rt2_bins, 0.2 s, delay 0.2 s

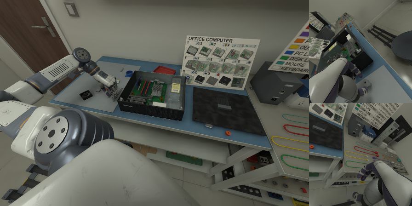R 421 -270 186, 0 0 -100, 100 0 0, 37, tips 15 20 124, 24 73 125, 6 73 125, -10 40 66, -22 39 60. L 260 561 62, 0 0 -100, -51 86 0, 15, tips 15 -25 125, 15 -68 126, 7 -44 74, -10 -40 66, -22 -39 60. Base. Head 45 48. Camera 106 56 508, 47 48 -74, 71 -70 0

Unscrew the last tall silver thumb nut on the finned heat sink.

0 128 128 128 128 128 128 156 128 128 128 128 128 128 128 128 128 128 128 128 128 128 128 144 122 148 128 128 106 213 128 128 128 128 128 128 128 128 128 128 128 128 128 128 128 128 128 128 128 128
